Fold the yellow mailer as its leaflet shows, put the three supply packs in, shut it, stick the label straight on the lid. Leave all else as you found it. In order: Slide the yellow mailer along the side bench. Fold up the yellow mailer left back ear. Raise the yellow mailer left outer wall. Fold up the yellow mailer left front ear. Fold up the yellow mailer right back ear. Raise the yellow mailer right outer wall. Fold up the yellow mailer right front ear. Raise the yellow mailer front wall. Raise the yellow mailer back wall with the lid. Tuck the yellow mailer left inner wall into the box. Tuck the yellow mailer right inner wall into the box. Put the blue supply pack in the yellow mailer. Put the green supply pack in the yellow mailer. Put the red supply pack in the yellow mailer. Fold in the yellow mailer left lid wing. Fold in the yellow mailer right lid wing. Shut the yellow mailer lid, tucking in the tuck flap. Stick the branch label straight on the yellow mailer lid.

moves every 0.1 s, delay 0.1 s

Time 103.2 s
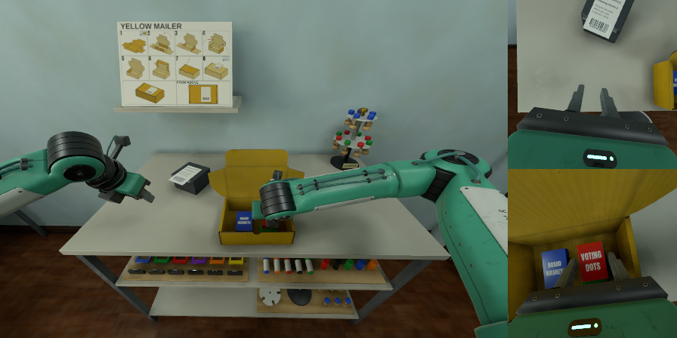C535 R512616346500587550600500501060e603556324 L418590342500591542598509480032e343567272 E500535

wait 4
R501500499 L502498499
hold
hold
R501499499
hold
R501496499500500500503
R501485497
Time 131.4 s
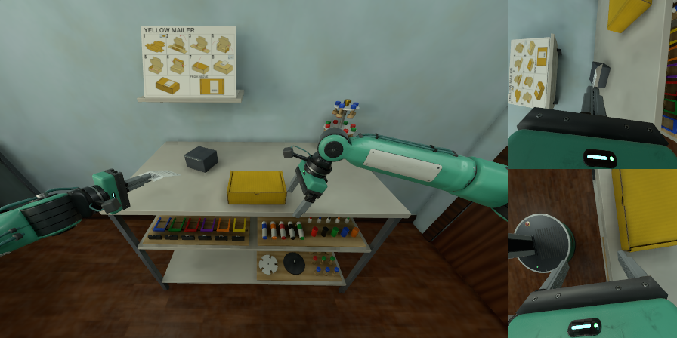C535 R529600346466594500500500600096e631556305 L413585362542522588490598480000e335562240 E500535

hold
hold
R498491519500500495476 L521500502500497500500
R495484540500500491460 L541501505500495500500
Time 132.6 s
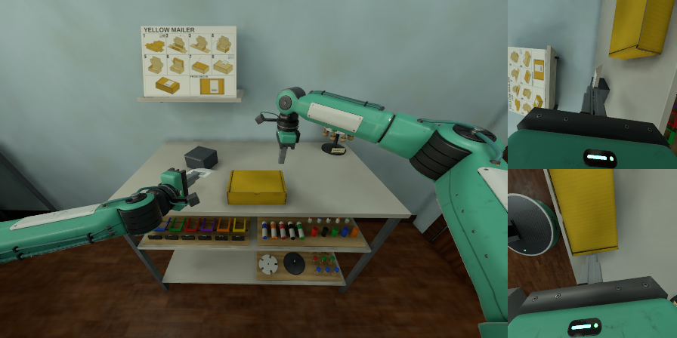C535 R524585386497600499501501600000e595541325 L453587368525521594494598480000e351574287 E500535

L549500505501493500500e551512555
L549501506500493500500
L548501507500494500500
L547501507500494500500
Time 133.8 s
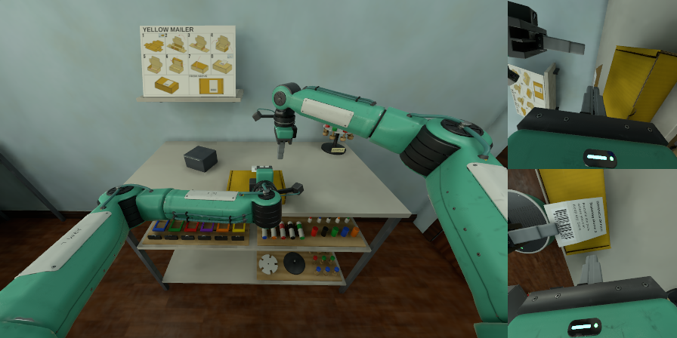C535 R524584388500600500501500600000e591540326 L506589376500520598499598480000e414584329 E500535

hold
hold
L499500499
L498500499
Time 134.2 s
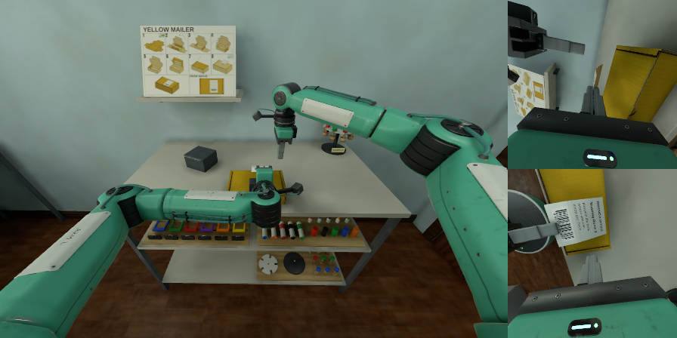C535 R524584389500600500501500600000e592540326 L506589376501520598499598480000e414584329 E500535

hold
hold
hold
R491505502 L499510501
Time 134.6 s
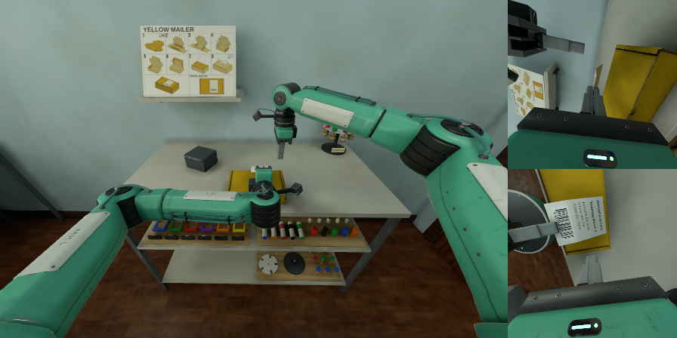C535 R524584389500600500501500600000e592540326 L506589376501520598499598480000e413584329 E500535

R482511505 L498521501
R478514506 L497522500
R478513505 L499515498
R479512505 L500512495
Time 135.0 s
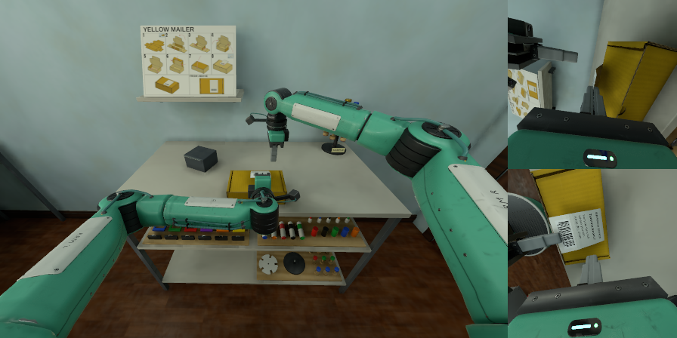C535 R517589391500600500501500600000e586542328 L505597376501520598499598480000e413588328 E500535

R480512505 L500512494
R479513505 L500512495
R480514505e477506505 L500512496
R488521503500501500500 L500508497
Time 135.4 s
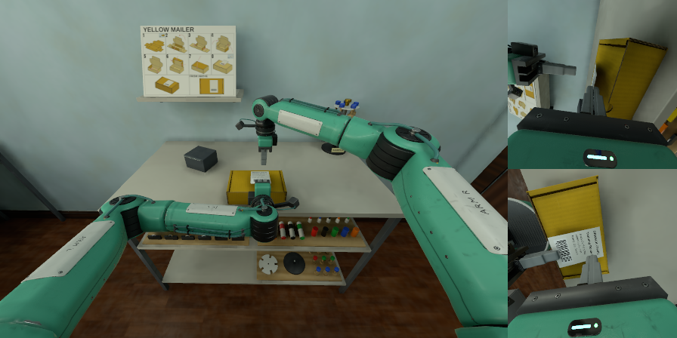C535 R508594394500600500501500600000e577545330 L505602374501520598499598480000e413591327 E500535

R497527500
R500524499
R501516499
R500511499 L500498499
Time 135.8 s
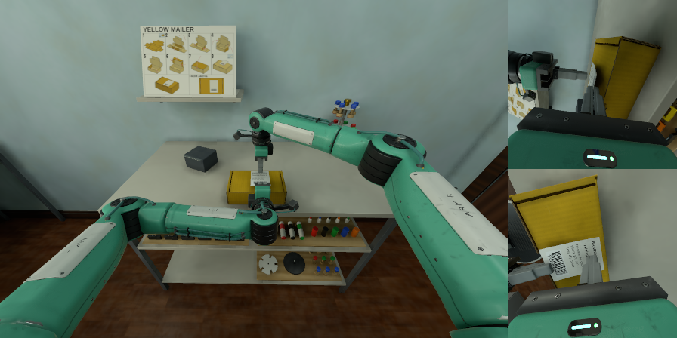C535 R506605394500600500501500600000e574550332 L505604374501520598499598480000e412593326 E500535

R500509499
R500505499
hold
hold
L500497499501500500514
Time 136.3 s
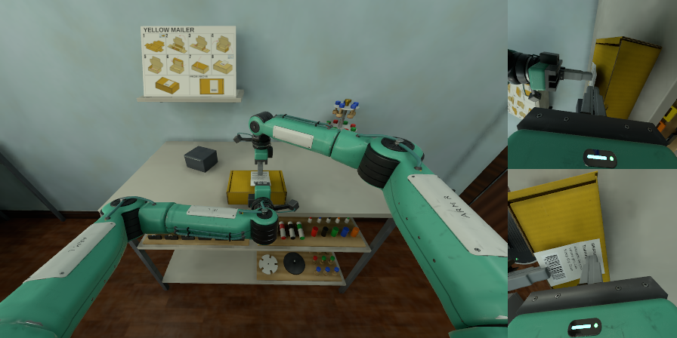C535 R506607395500600500501500600000e575552332 L505604374501520598499598480000e413593327 E500535

L500496499
L500496499
L500497497500500499515
L500496492e500497501
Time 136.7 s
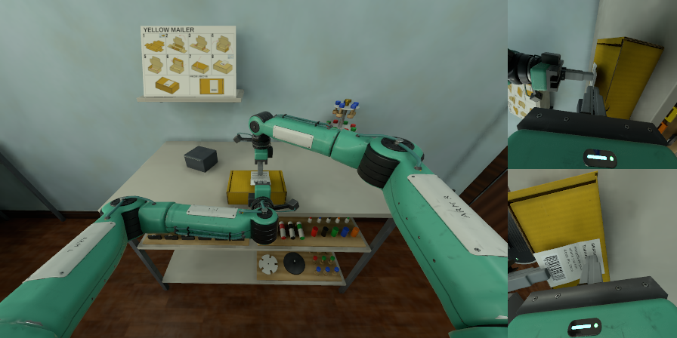C535 R506607395500600500501500600000e575552332 L505603375501519598499598481000e413592327 E500535

L500495486500500500511
L500494483
L500494481500500500503
L500493479
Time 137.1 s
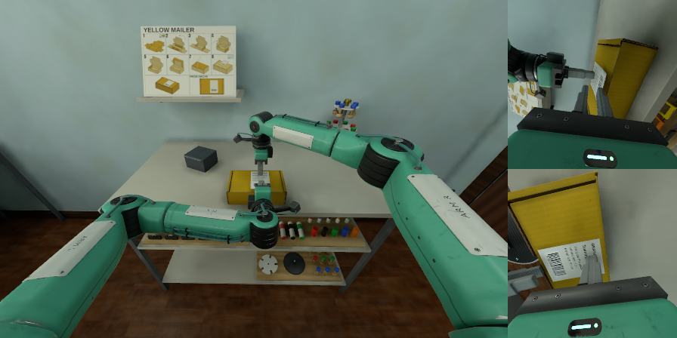C535 R506607395500600500501500600000e575552332 L505601370501519598500598481017e413592327 E500535

L500498479498500500486
L500521485491500500500e501511496
L500543494484500500480e498520492
L499540506486500500500e496516493
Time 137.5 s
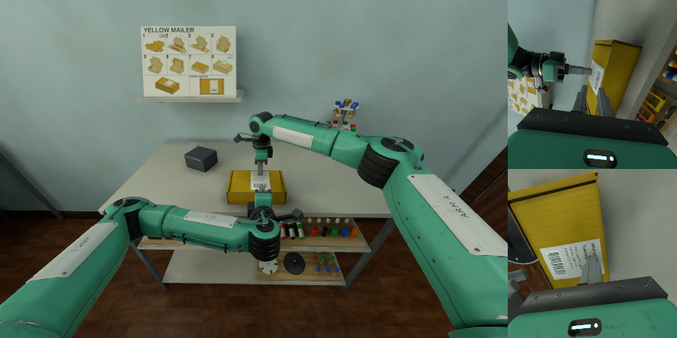C535 R506607395500600500501500600000e575552332 L505604362501524597500597476020e414594327 E500535

L499523514493500500500
L500509512497500500500
hold
hold
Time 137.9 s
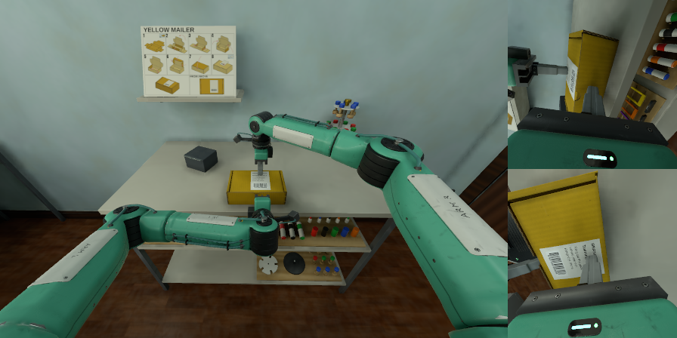C535 R506607395500600500501500600000e575552332 L505615366501538593500593462000e413598325 E500535

hold
hold
hold
R500503491
R500504483e509499499
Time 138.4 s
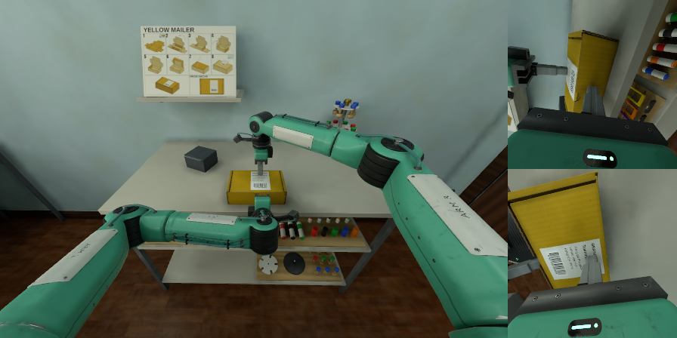C535 R506607395500600500501500600000e575552332 L505615366501538593500593462000e413598325 E500535

R500504478
R500503476
R500503476
R500503477
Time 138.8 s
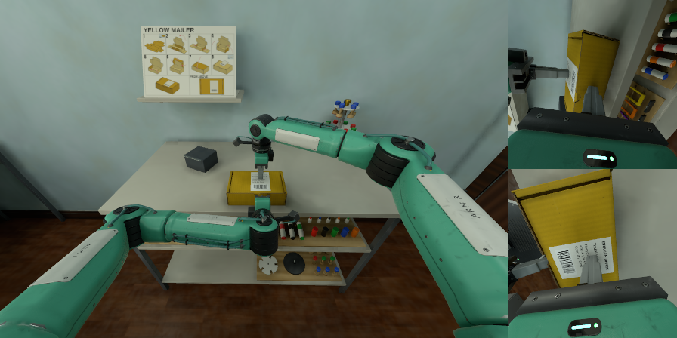C535 R506608388500600501501499600000e580551331 L505616365501538593500593462000e413599325 E500535

R499503477
R500503477
R500503477
R500502479e507499498
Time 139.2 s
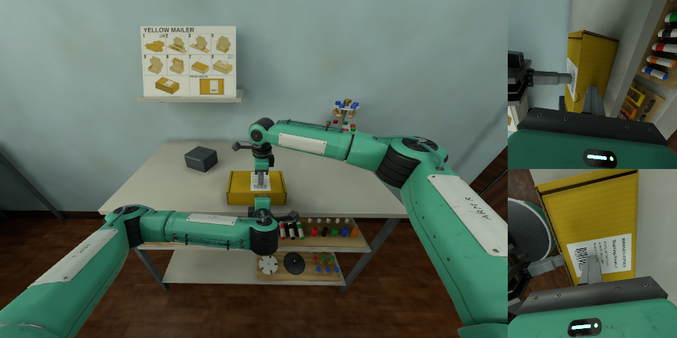C535 R506608379500600501501499600000e585551330 L505616365501538593500593462000e413599325 E500535

R500502486
R500502493
hold
hold
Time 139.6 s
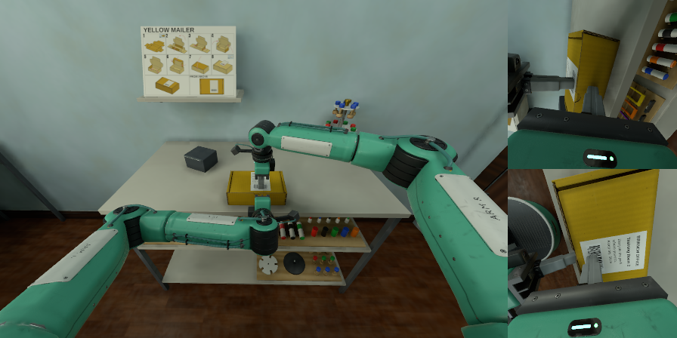C535 R506608374500600501501499600000e587550329 L505616366501538593500593462000e413599325 E500535

R502483502499500500510
R507467507499500500527 L499498498501500500523
R515463513 L497492484
R522470516500500500527 L494485470500500500540
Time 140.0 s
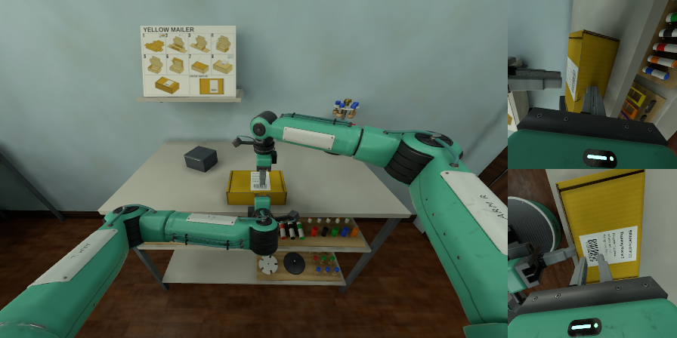C535 R508600376500600500501500600027e587547328 L505615365501537593500593463011e413598324 E500535

R525474518e508489495 L482479470500500500526
R526476518500500500523e506489496 L469476476500500500530
R525476518 L461474480
R523477517 L463475482e468486493
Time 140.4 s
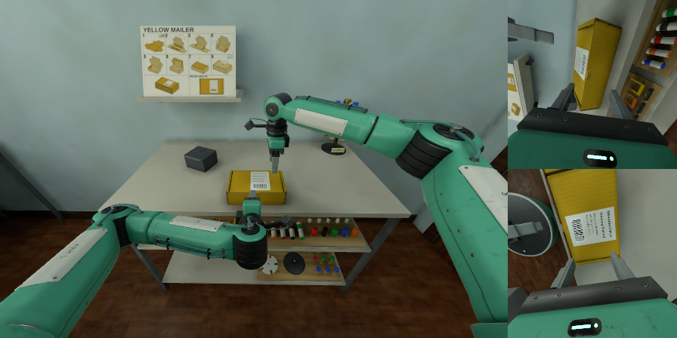C535 R519589384500600500501500600071e591542327 L495606353502537593500593463070e407597324 E500535

R515485510 L477484489e480488496
L492494495e494496498
hold
R500500500
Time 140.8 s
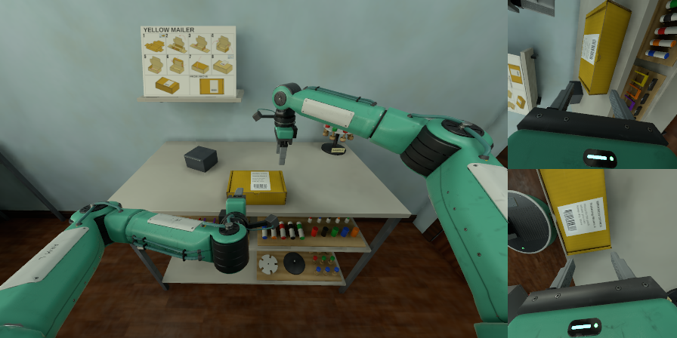C535 R524584388500600500501500600071e592540326 L487601350501538593500593462070e398593322 E500535

hold
hold
hold
hold
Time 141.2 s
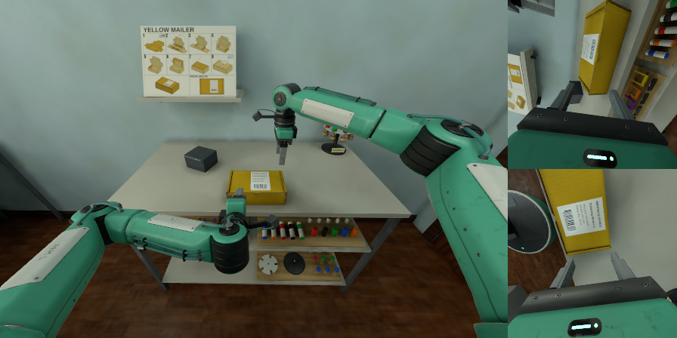C535 R524584388500600500501500600071e592540326 L487601350501538593500593462070e398593322 E500535

hold
hold
hold
hold
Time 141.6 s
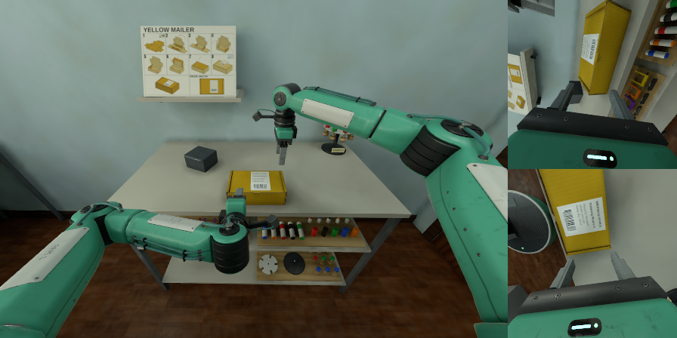C535 R524584388500600500501500600071e592540326 L487601350501538593500593462070e398593322 E500535

done
